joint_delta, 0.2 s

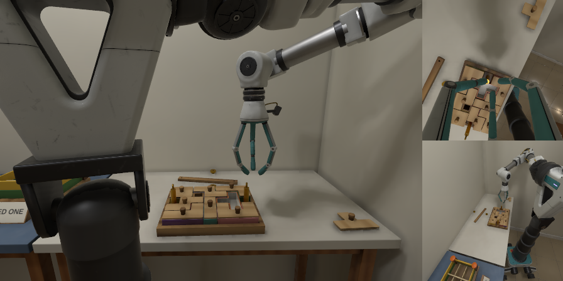R joints 55 104 -77 137 -101 72 62, 216 -373 149, -2 -3 -100, -90 43 1, 30, tips 0 -21 200, 18 11 200, -19 11 199. Torso joints 498. Base. Camera -301 -80 382, 93 -29 -24, -30 -95 -1

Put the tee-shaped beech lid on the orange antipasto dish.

R487600437451512407335501t500500500i500500499m500500500 T502 B500500500
